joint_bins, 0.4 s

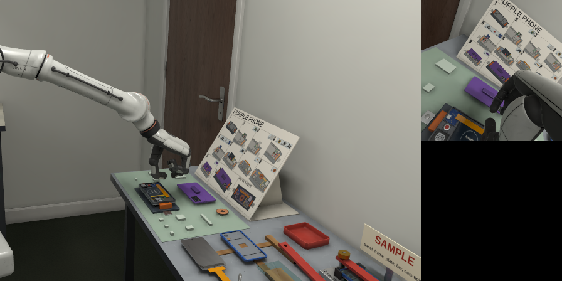R joints 16 9 104 -1 33 -17, 670 -139 852, 2 2 -100, 98 -22 2, 4, tips 25 46 154, 26 82 155, 9 61 104, -14 57 93, -30 56 84. Torso joints 308. Base. Camera -102 -1286 1395, 61 75 -28, 79 -61 8

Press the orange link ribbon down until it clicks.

126 124 132 124 129 133 7 127 132 128 128 128 129 127 128 128 128 129 128 128 128 129 128 128 128 128
